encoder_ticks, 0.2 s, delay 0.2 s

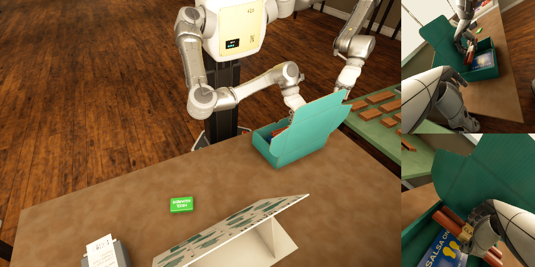R joints 62 27 -78 118 27 -95 94, 558 41 919, 0 0 -100, 100 8 0, 38, tips 14 22 134, 25 77 136, 6 76 135, -12 75 132. L joints 72 90 -99 134 66 -23 13, 494 287 937, 0 0 -100, -57 83 0, 59, tips 10 0 134, 16 -103 135, 7 -47 80, -11 -44 72. Torso joints 747. Base. Camera 1080 -537 1595, -68 21 -70, 37 93 -8
2753,2360,1165,3393,2361,967,3121,38,14,22,134,25,77,136,6,76,135,-12,75,132,2863,3077,917,3577,2794,1788,2200,59,10,0,134,16,-103,135,7,-47,80,-11,-44,72,747,0,0,2048

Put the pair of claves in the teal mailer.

2713,2351,1118,3346,2301,1020,3130,24,14,49,127,23,62,132,6,71,133,-11,70,131,2864,3078,916,3578,2796,1788,2199,59,11,0,134,16,-102,135,7,-47,81,-11,-44,72,746,0,0,2048
